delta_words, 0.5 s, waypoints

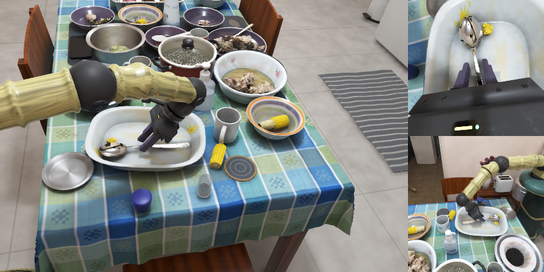R -116 763 728, -60 79 -14, -23 -1 97, 29. Camera 1549, 6 70 71, 100 -8 0

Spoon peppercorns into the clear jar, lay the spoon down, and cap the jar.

R left 2 down 12 tipaway 0
